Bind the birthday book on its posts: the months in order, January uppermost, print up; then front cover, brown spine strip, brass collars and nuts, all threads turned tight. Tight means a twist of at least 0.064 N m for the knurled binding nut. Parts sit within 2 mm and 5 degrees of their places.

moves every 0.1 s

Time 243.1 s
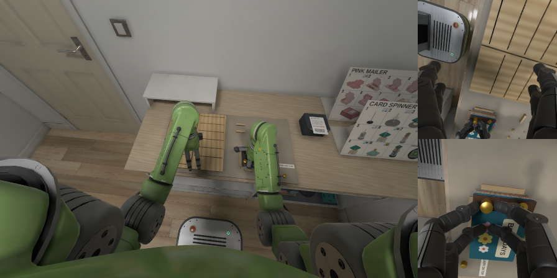C558 R549686335500600500484500599019t518482646i518517646m482508644r482490644e550639259 L482661333500600500483500599126t518574647i518425647m482426647r482574647e456617263

R497499508500440500500m500507501r500494501
R495499507500440500500i500502500m500509502r500493502
R493499506500440500500t500499500m500508502r500493502
R492499505500440500500m500505502r500495502
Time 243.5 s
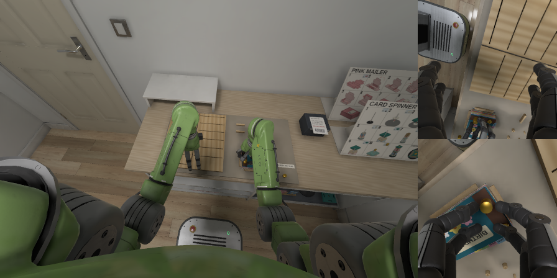C558 R547686338500600500415500553022t518481646i518519646m482517645r482483646e550637262 L482661333500600500483500599126t518574647i518425647m482426647r482574647e456617263

R492499503500440500500m500503501
R491500500500441499500t500500501m500502501
R491499499501441500500
R491499497500441500500r500499500
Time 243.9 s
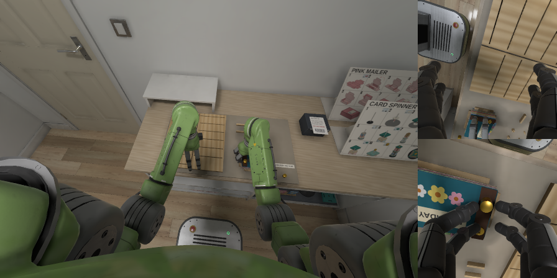C558 R543686338500600500404500473022t518481647i518519646m482519647r482481646e549636263 L482661333500600500483500599126t518574647i518425647m482426647r482574647e456617263

R492500495500440500500
R493500494500440500500
R494500492500440500500
R495499491500441500500
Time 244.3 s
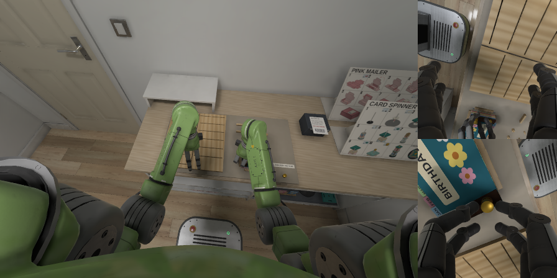C558 R540686336500600500456500410022t518481647i518519646m482519647r482481646e548634261 L482661333500600500483500599126t518574647i518425647m482426647r482574647e456617263

R497499490500441500500
R499499490500440500500
R501499490500440500500
R503500491500441500500
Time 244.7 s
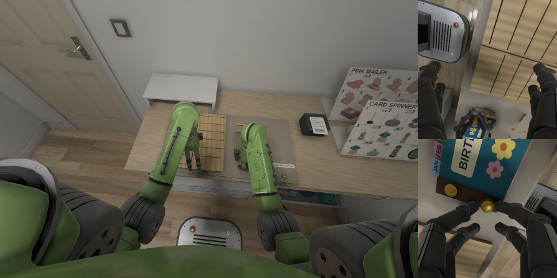C558 R540686332500600500538500407022t518481647i518519646m482519647r482480646e549633257 L482661334500600500483500599126t518574647i518425647m482426647r482574647e456617263

R505500492501441500500
R506500493501440500500
R507499493500440500500
R509499495500441499500
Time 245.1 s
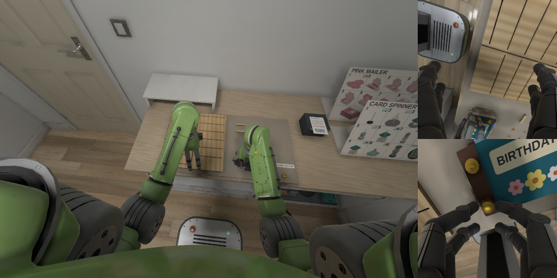C558 R543686330500600500594500466022t518481647i518519646m482519647r482480646e549631254 L482661334500600500483500599126t518574647i518425647m482426647r482574647e456617263

R509499497500441499500
R509500500500440500500
R508499502500444500500
R506500501500464500500
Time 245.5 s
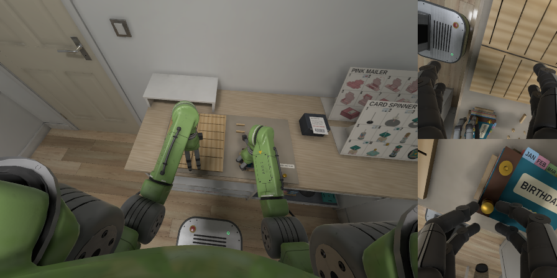C558 R546686330500600500590500543022t518481647i518519646m482519647r482480646e550628253 L482661334500600500483500599126t518574647i518425647m482426647r482574647e456617263

R502499500500485500500
hold
hold
R500500498t500504500i500498500m500497500r500502500
R500499498500501499500t500506500i500496500m500495500r500505500
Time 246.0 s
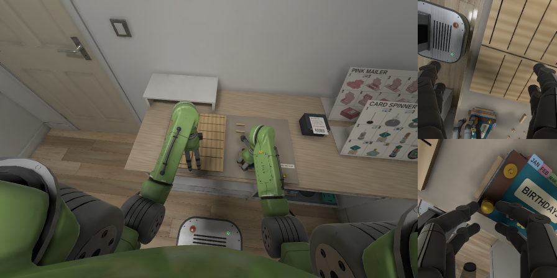C558 R547686330500600500587500549021t518482647i518519646m482519647r482481646e550627253 L482661334500600500483500599126t518574647i518425647m482426647r482574647e456617263

Rm500495500
R499499499500505500500t500501499i500496500r500504500
R497500498500524500500t500507497i500492497m500492497r500508497
R493500498501545500500t500513494i500484493m500484492r500515493
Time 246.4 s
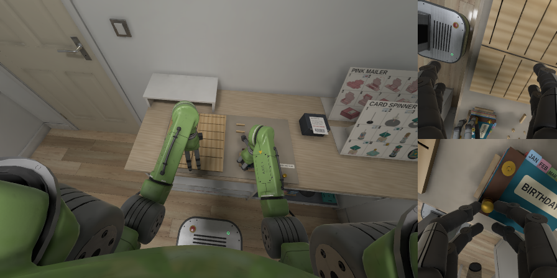C558 R546686330500600500593500537015t518485647i518516646m482513646r482487646e550628253 L482661334500600500483500599126t518574647i518425647m482426647r482574647e456617263

R491500499501557500500t500515493i500481491m500483491r500516492
R491499500500559500500t500514494i500483493m500490495r500510495
R491499502500560500500r500508497
R492499503501560500500
